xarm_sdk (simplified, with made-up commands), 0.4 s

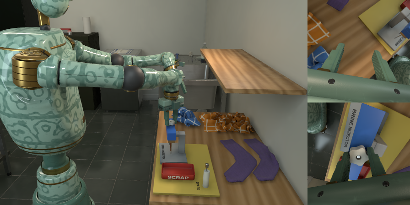R 537 10 186, 0 0 -100, 92 40 0, 33. L 639 267 242, 28 -54 -79, -89 -46 0, 56. Base. Camera 312 -1067 696, 12 93 -35, 99 -13 0
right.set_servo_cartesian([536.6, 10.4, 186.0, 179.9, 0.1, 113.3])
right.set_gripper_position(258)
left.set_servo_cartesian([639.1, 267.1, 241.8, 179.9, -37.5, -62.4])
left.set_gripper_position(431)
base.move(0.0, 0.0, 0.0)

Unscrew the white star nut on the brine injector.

right.set_servo_cartesian([535.6, 11.7, 185.5, 180.3, -0.1, 166.0])
right.set_gripper_position(0)
left.set_servo_cartesian([639.4, 267.6, 241.5, 179.8, -37.5, -62.4])
base.move(-0.1, 0.0, 0.0)
